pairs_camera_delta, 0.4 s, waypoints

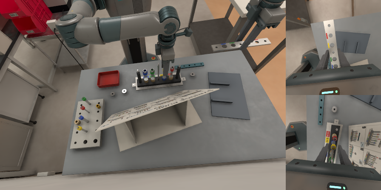R 112 -131 671, 10 46 88, 7 88 -47, 40. L 436 -229 580, 11 45 89, 7 88 -46, 36. Camera 659, -10 -46 -88

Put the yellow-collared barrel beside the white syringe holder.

R: position x=+0 y=+0 z=+1 rotation rx=+0.0 ry=-0.1 rz=+0.0 grip=-40 | L: position x=+0 y=+0 z=+0 grip=-36
